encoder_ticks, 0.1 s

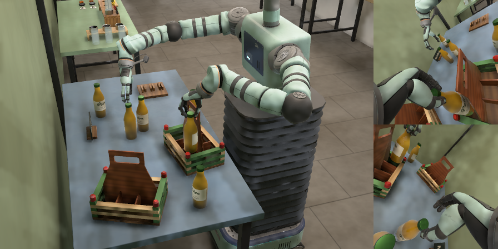R joints 78 37 -57 65 115 -73 -10, 608 -67 206, 0 0 -100, 39 92 0, 54, tips 12 6 105, 18 72 105, 3 72 105. L joints 55 82 -43 131 93 -69 49, 423 200 241, 1 -2 -100, -80 60 -2, 16, tips 12 -24 105, 17 -50 105, 3 -54 106. Torso joints 278. Base. Camera 802 1418 1019, -24 -81 -54, -96 29 -1
2938,2472,1396,2785,3362,1212,1935,54,12,6,105,18,72,105,3,72,105,2673,2976,1555,3542,3103,1268,2609,16,12,-24,105,17,-50,105,3,-54,106,278,0,0,2048

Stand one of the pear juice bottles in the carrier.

2928,2464,1399,2764,3355,1219,1910,54,12,7,105,18,72,105,3,73,105,2675,2977,1556,3543,3105,1267,2610,1,12,-30,103,17,-48,104,3,-50,104,278,0,0,2048
